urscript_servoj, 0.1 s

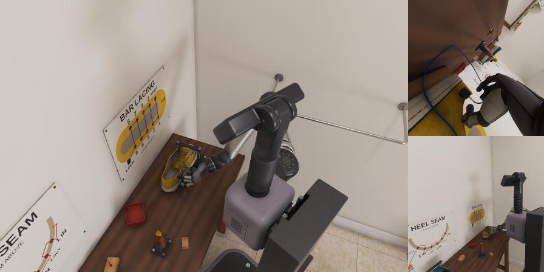R joints 109 49 25 127 85 -38 81, 409 -8 105, 84 52 -18, -53 85 -5, 21, tips 13 16 91, 14 63 91, 5 36 62, -8 34 55. Torso joints 744. Base. Camera -161 426 1098, 48 -49 -73, -71 -71 0
servoj([1.9062, 0.8622, 0.4316, 2.2210, 1.4779, -0.6709, 1.4057])
rq_move(190)
set_thumb([0.013, 0.016, 0.091])
set_index([0.014, 0.063, 0.091])
set_middle([0.005, 0.036, 0.062])
set_ring([-0.008, 0.034, 0.055])
set_torso([0.744])
set_base([0.000, 0.000, 0.0000])

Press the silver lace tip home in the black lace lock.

servoj([1.9904, 0.9509, 0.3406, 2.3085, 1.4202, -0.6495, 1.3992])
rq_move(186)
set_index([0.013, 0.063, 0.091])
set_middle([0.005, 0.036, 0.063])
set_base([0.000, 0.000, 0.0002])
